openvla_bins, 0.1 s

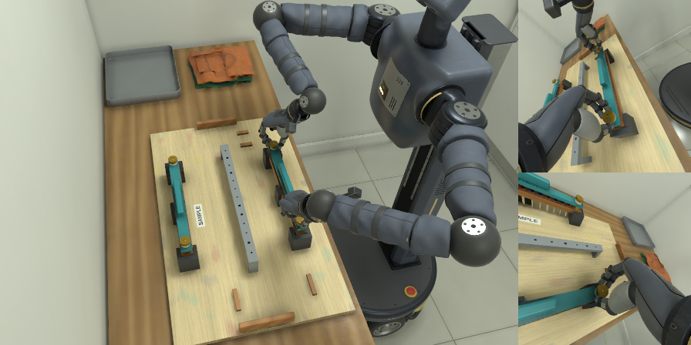R 44 -89 1454, -1 67 74, -89 -34 29, 20, tips 15 28 124, 23 62 125, 6 64 124, -10 43 56, -22 42 51. L 108 126 1263, -2 66 75, 42 69 -59, 15, tips 16 -30 124, 24 -64 126, 5 -58 125, -10 -43 55, -22 -42 51. Base. Camera 1143, 1 -67 -75

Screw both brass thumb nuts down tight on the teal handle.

128 128 128 128 128 128 13 128 128 128 128 128 128 128 128 128 128 128 128 128 128 128 128 128 128 128 128 128 2 129 129 129 128 128 128 128 128 128 128 128 128 128 128 128 128 128 128
